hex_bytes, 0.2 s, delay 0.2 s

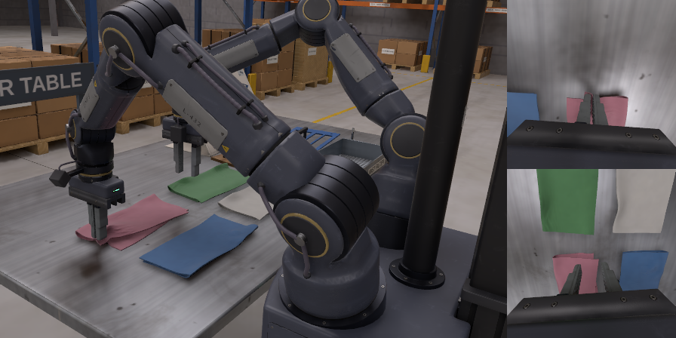R -140 384 1077, 1 100 0, 89 -1 -47, 35. L -292 457 876, 0 100 0, -85 0 53, 4. Base. Camera 491, 2 33 94, 100 -5 0

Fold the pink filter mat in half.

800800800800800800AE8800836783800800800FFF800800800
